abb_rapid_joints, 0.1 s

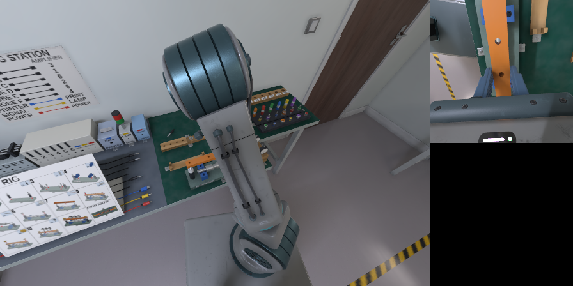R joints -47 25 -45 131 32 35 55, 424 53 157, 0 0 -100, 97 22 0, 28. Torso joints 567. Base. Head -9 52. Camera -2 139 771, 61 -9 -78, -15 -99 0
MoveAbsJ [-46.9,25.1,-44.6,131.0,31.7,34.7,55.4], vmax, fine, tool0;
g_MoveTo 27.9;
Set_torso [566.5];
Set_base [0.0,0.0,0.0];
Set_head [-8.5,51.6];

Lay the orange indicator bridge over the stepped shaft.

MoveAbsJ [-46.1,25.7,-43.7,131.2,32.6,34.0,54.6], vmax, fine, tool0;
g_MoveTo 1.0;
Set_head [-8.4,51.6];
